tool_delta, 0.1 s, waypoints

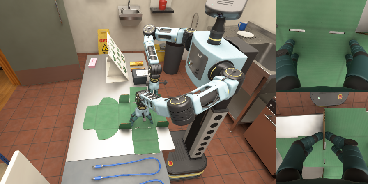R 123 774 844, 1 100 0, 9 0 -100, 0, tips 19 -3 129, 19 11 130, -19 31 131, -19 -31 131. L 40 820 643, 0 100 0, -99 0 -14, 112, tips 19 66 131, 19 -66 131, -19 -66 131, -19 66 131. Base. Camera 834, 2 66 75, 100 -2 0

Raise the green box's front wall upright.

R498500501500499500500t500511494i500489496m500500500r500501500 L503501510500501499489t500497501i500507503m500511504r500493502 B500501500
